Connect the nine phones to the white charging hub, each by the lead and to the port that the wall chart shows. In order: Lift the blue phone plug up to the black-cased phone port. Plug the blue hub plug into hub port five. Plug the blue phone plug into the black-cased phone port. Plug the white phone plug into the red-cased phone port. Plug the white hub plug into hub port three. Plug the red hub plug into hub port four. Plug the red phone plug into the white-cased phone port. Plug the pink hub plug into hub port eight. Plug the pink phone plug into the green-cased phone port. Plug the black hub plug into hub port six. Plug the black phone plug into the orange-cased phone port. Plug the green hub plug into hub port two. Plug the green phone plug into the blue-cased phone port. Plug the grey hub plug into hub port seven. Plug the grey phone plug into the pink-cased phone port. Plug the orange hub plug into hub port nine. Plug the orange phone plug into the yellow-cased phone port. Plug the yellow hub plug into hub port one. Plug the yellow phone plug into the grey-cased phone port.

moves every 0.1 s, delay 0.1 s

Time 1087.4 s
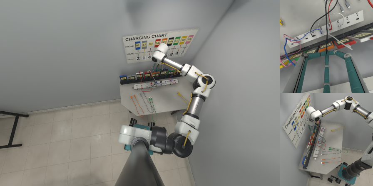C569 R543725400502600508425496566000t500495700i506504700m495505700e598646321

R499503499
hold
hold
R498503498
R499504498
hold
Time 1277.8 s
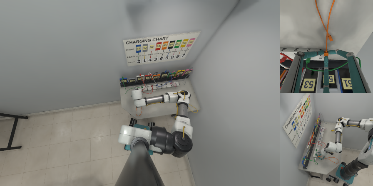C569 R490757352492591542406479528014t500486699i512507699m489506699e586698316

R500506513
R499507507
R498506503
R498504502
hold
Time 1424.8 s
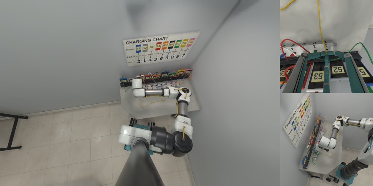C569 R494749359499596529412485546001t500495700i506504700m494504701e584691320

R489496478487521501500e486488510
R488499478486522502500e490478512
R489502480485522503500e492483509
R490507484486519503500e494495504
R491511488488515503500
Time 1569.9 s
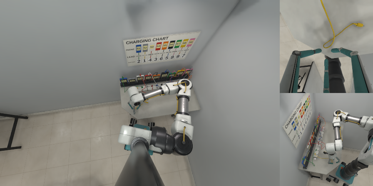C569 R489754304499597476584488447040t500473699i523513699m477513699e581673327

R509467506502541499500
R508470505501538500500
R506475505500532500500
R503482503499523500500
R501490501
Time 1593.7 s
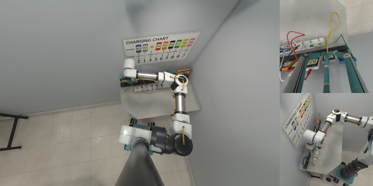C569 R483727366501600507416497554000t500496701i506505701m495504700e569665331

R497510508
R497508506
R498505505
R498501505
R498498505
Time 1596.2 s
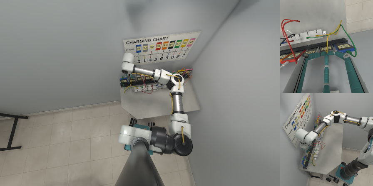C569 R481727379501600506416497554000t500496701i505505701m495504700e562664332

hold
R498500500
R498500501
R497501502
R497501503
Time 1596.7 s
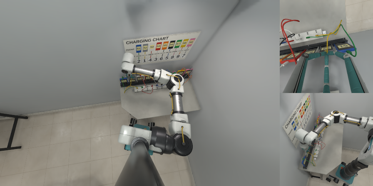C569 R481727379501600507416497554000t500496701i505505701m495504700e562664332

R497501503
R497500503
R497500503
R497500503
R497501503
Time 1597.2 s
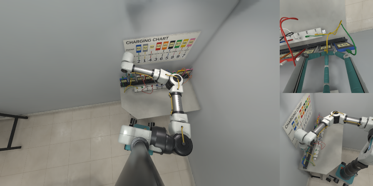C569 R480727381501600506416497554000t500496701i505505701m495504700e560664332

R498501503
hold
Rt500508497i490492496m507495497
Rt500509496i489491495m509494496
Rt500510496i488491494m510493496
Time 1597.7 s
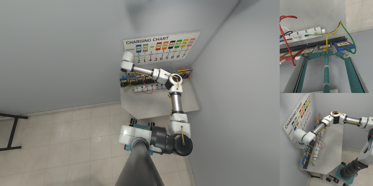C569 R480728382501600507416497554000t500496700i505505701m495504700e559664332

Rt500511496i487490494m511493495
Rt500512495i486489493m512492494
Ri485489493m512492494
hold
Ri486489493
hold
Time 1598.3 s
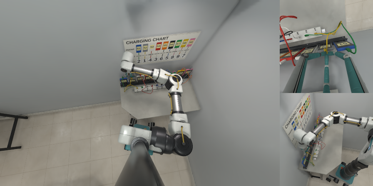C569 R480728382501600507416497554000t500496700i504505700m496504699e560664332

R498499500
hold
R498498501
R498498501t500511496i488490494m510493495
R498498502t500508497i491493496m506495497
Rt500507498i493493497m505496498
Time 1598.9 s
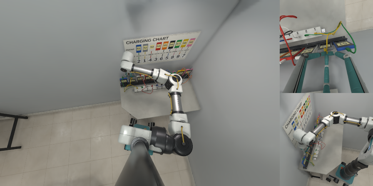C569 R480728382501600506416497554000t500496700i504505700m496504699e559664332

R498499501
hold
Ri492493496
hold
hold
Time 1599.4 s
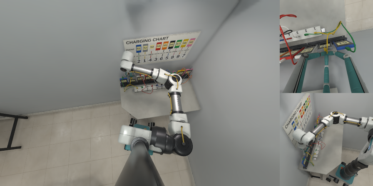C569 R479727383501600507416497554000t500496700i505505701m495504700e559663332

hold
hold
R499498500
R499498501
hold
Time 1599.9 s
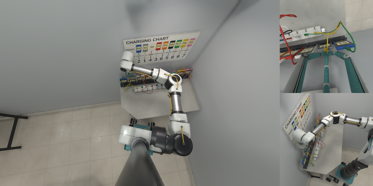C569 R479727383501600507416497554000t500496700i505505701m495504700e559663332

R498499501
R498499500
hold
hold
hold
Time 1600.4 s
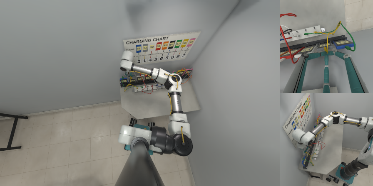C569 R479727384501600507416497554000t500496700i505505701m495504700e558663332

hold
R499499499
R500499499
hold
R501499499
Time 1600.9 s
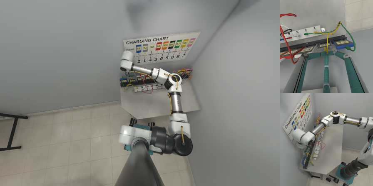C569 R479727384501600507416497554000t500496700i505505701m495504700e558663332

hold
R500498499
hold
R500497500
hold
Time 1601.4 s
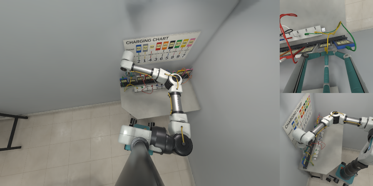C569 R480727383501600507416497554000t500496700i505505701m495504700e559663332

hold
hold
hold
hold
hold
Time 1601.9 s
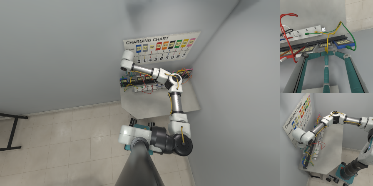C569 R480726384501600507416497554000t500496700i505505701m495504700e559663332

R500500499
R501500499
R502499499
R502499499
R502499499
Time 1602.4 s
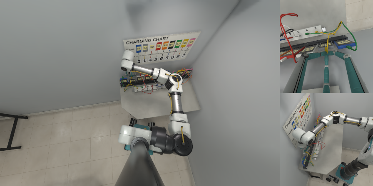C569 R481727384501600507416497554000t500496700i505505701m495504700e559663332

R502499499
R502499499
R501499500e501498500
R500499501e500497500
Re499497500
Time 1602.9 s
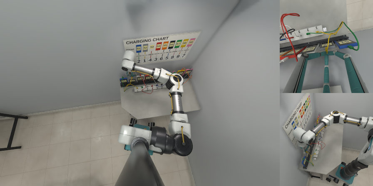C569 R482727384501600507416497554000t500496700i505505701m495504700e561663332

R498499500
R496499500
hold
R496499499
R496499499
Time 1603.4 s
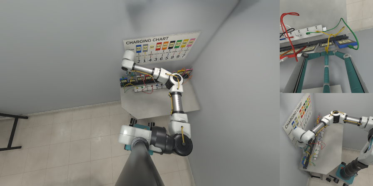C569 R482727384501600506416497554000t500496700i505505701m495504700e560663332

hold
hold
hold
hold
hold
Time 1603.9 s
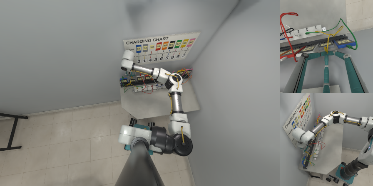C569 R481727384501600507416497554000t500496700i505505701m495504700e559663332

hold
hold
hold
hold
hold
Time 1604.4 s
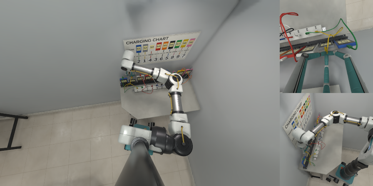C569 R481727384501600507416497554000t500496700i505505701m495504700e559663332

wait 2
R498499499
hold
R497499499
R497499499
R497499499
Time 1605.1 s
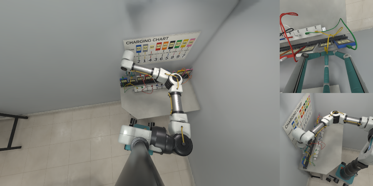C569 R481727384501600507416497554000t500496700i505505701m495504700e559663332

hold
hold
hold
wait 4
R498499499
R497499499
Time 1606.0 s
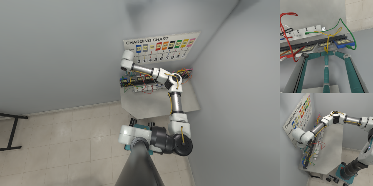C569 R480727384501600507416497554000t500496700i505505701m495504700e559663332

hold
R496499499
hold
R497499500
hold
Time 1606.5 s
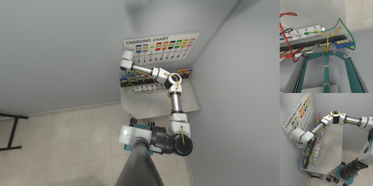C569 R479727384501600507416497554000t500496700i505505701m495504700e558663333

hold
hold
hold
hold
R499499499
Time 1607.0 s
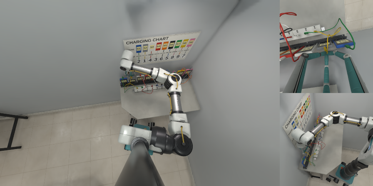C569 R479727385501600507416497554000t500496700i505505701m495504700e558663333

R500499499
hold
hold
R500498500
hold
hold
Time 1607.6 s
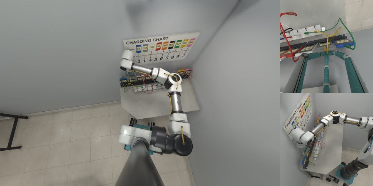C569 R480727385501600507416497554000t500496700i505505701m495504700e558662333

R499499499
hold
hold
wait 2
R499498499
hold
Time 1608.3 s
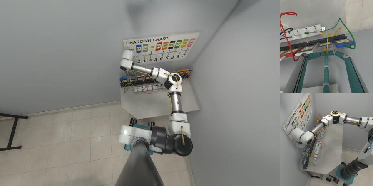C569 R480727385501600507416497554000t500496700i505505701m495504700e558662333

hold
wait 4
R499499499
hold
hold
hold
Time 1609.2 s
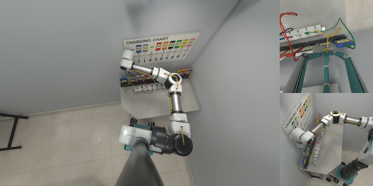C569 R480726385501600507416497554000t500496700i505505701m495504700e558662333

hold
R499500498
hold
hold
R499500498
R499500498
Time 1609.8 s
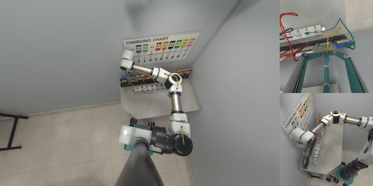C569 R480726385501600507416497554000t500496700i505505701m495504700e558662333

R500500497
hold
R500500497
hold
hold
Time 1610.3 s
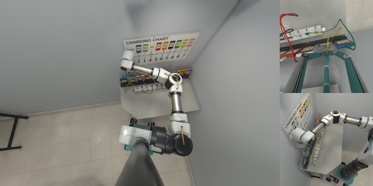C569 R480726384501600507416497554000t500496700i505505701m495504700e559663333

Rt500508497i491492496m507495497
Rt500509497i489491495m509494497
Rt500510496i488491494m510494496
Rt500511496i487490494m511493495
Rt500512495i486489493m512492494
Rt500511496i487490494m510493495
Rt500508497i491492496m506495497
Rt500507498i493493497m505496498
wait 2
Rt500508497i491492496m507495497
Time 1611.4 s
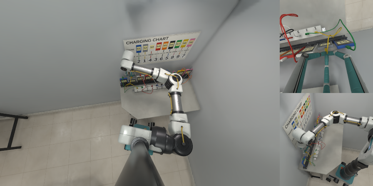C569 R480726384501600507416497554000t500496700i505505701m495504700e559663333

R499499499t500509497i489491495m509494496
Rt500510496i488491494
Rt500507497i492493496m506495497
R499498499
Rt500507498
hold
R498498499m506496498
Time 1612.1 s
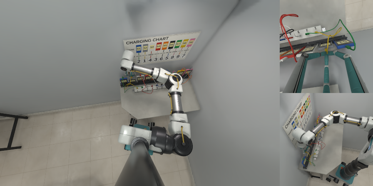C569 R480726384501600507416497554000t500496700i505505701m495504699e559662333

hold
R498498499
R499498499
hold
hold
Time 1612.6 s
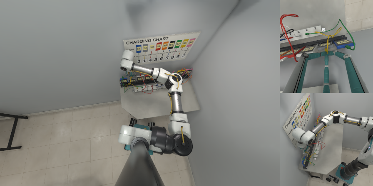C569 R480726384501600507416497554000t500496700i505505701m495504700e559662332

hold
hold
hold
hold
hold
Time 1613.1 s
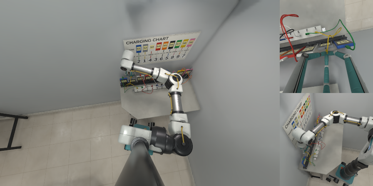C569 R480726384501600507416497554000t500496700i505505701m495504700e559662332

hold
hold
hold
hold
hold
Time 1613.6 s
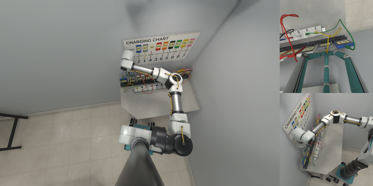C569 R480726384501600507416497554000t500496700i505505701m495504700e559662332

hold
hold
hold
R499498499
hold
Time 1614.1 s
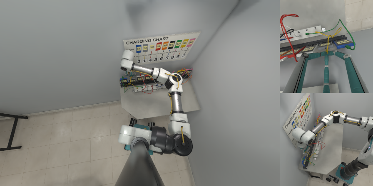C569 R480726384501600507416497554000t500496700i505505701m495504700e559662332

R499497499
R499497499
R499496499
R499497498
R500498497
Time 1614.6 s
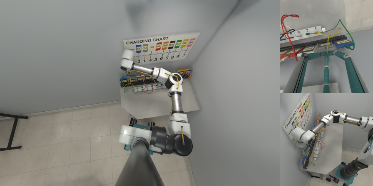C569 R480725384501600507416497554000t500496700i505505701m495504700e559662333

R500499497
R501499497
R501499497
R500499496
R500499496
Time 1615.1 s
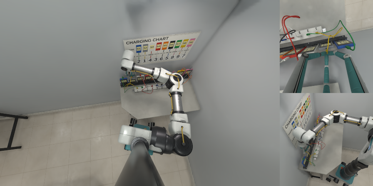C569 R481725383501600507416497554000t500496700i505505701m495504700e560662332

R500499496
hold
hold
hold
hold
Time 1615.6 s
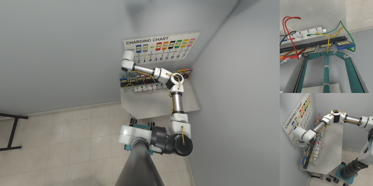C569 R481725382501600507416497554000t500496700i505505701m495504700e561662332

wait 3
R499500499
hold
R500501498
hold
hold
R499500499
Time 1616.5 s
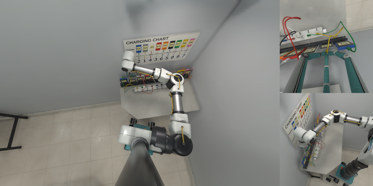C569 R482725382501600507416497554000t500496700i505505701m495504700e561662332

R499501499
hold
R499501499
hold
R498501499
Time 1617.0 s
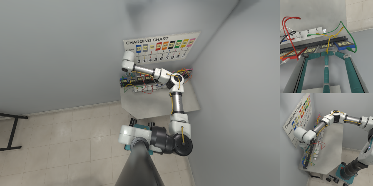C569 R482726382501600507416497554000t500496700i505505701m495504700e561663332

hold
hold
R499500499
hold
hold
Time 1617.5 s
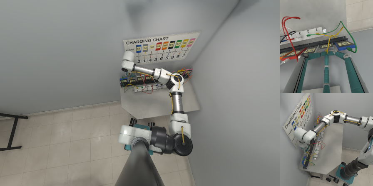C569 R482726382501600507416497554000t500496700i505505701m495504700e561663332

hold
R499498500
R499496500
hold
R498497500
hold
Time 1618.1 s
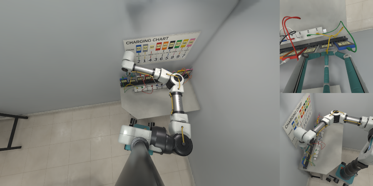C569 R482725382501600507416497554000t500496700i505505701m495504700e561663332

hold
R499500499
R499501499
hold
R499501499
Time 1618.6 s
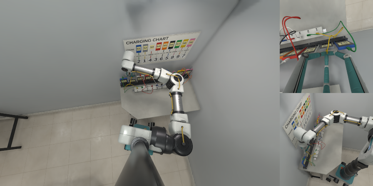C569 R482725382501600507416497554000t500496700i505505701m495504700e561663332

hold
R499501499
hold
hold
hold
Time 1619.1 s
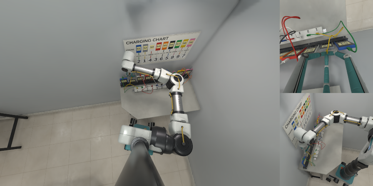C569 R482726382501600507416497554000t500496700i505505701m495504700e561663332

hold
hold
R499497499
R499496499
R498496499
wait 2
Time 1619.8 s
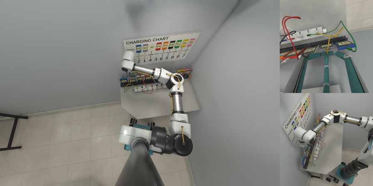C569 R482725382501600507416497554000t500496700i505505701m495504700e561663332

hold
hold
R498500499
R498501499
R498502499
